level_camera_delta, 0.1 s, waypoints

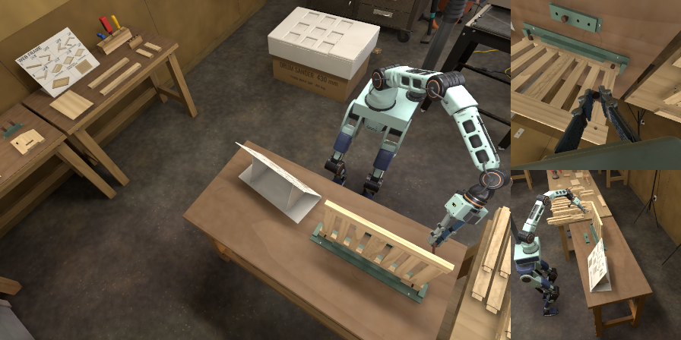R 532 1086 374, -45 80 -39, 89 42 -16, 17. Base. Camera 1353, -9 83 55, 99 11 0

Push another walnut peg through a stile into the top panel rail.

R514467484467526481483 B500500500
